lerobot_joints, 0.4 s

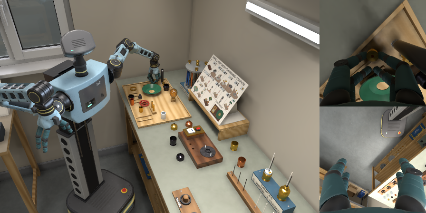R joints 37 135 -9 116 -42 102 102, 270 -388 425, 0 0 -100, 0 100 0, 112, tips 19 -66 131, 19 66 131, -19 66 131, -19 -66 131. L joints 72 118 -120 63 -57 56 -64, 36 741 35, 0 0 -100, 100 7 0, 19, tips 19 17 131, 19 -18 131, -19 -10 128, -19 9 128. Torso joints 765. Base. Camera 1044 -857 1175, -41 69 -59, 86 51 0
{"right_j1.pos": 36.5, "right_j2.pos": 134.8, "right_j3.pos": -9.0, "right_j4.pos": 115.7, "right_j5.pos": -42.0, "right_j6.pos": 101.8, "right_j7.pos": 102.3, "right_grip.pos": 100, "right_thumb_x.pos": 18.6, "right_thumb_y.pos": -65.9, "right_thumb_z.pos": 131.2, "right_index_x.pos": 18.6, "right_index_y.pos": 65.7, "right_index_z.pos": 131.2, "right_middle_x.pos": -18.6, "right_middle_y.pos": 65.7, "right_middle_z.pos": 131.2, "right_ring_x.pos": -18.6, "right_ring_y.pos": -65.7, "right_ring_z.pos": 131.2, "left_j1.pos": 72.3, "left_j2.pos": 118.4, "left_j3.pos": -119.8, "left_j4.pos": 62.6, "left_j5.pos": -57.0, "left_j6.pos": 55.9, "left_j7.pos": -64.3, "left_grip.pos": 17, "left_thumb_x.pos": 18.8, "left_thumb_y.pos": 17.1, "left_thumb_z.pos": 130.9, "left_index_x.pos": 18.6, "left_index_y.pos": -18.4, "left_index_z.pos": 131.1, "left_middle_x.pos": -18.6, "left_middle_y.pos": -10.1, "left_middle_z.pos": 128.4, "left_ring_x.pos": -18.6, "left_ring_y.pos": 8.9, "left_ring_z.pos": 128.0, "t1.pos": 764.9, "forward.pos": 0.0, "left.pos": 0.0, "turn_left.pos": 0.0}

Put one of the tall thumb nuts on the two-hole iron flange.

{"right_j1.pos": 36.6, "right_j2.pos": 134.8, "right_j3.pos": -9.0, "right_j4.pos": 115.7, "right_j5.pos": -42.0, "right_j6.pos": 101.8, "right_j7.pos": 102.3, "right_grip.pos": 100, "right_thumb_x.pos": 18.6, "right_thumb_y.pos": -65.8, "right_thumb_z.pos": 131.2, "right_index_x.pos": 18.6, "right_index_y.pos": 65.7, "right_index_z.pos": 131.2, "right_middle_x.pos": -18.6, "right_middle_y.pos": 65.7, "right_middle_z.pos": 131.2, "right_ring_x.pos": -18.6, "right_ring_y.pos": -65.7, "right_ring_z.pos": 131.2, "left_j1.pos": 71.1, "left_j2.pos": 119.3, "left_j3.pos": -117.8, "left_j4.pos": 63.6, "left_j5.pos": -57.5, "left_j6.pos": 56.6, "left_j7.pos": -63.8, "left_grip.pos": 3, "left_thumb_x.pos": 18.8, "left_thumb_y.pos": 0.9, "left_thumb_z.pos": 123.8, "left_index_x.pos": 18.6, "left_index_y.pos": 7.7, "left_index_z.pos": 119.0, "left_middle_x.pos": -18.6, "left_middle_y.pos": 4.0, "left_middle_z.pos": 120.7, "left_ring_x.pos": -18.6, "left_ring_y.pos": -6.0, "left_ring_z.pos": 120.7, "t1.pos": 765.0, "forward.pos": 0.2, "left.pos": -0.2, "turn_left.pos": 0.0}
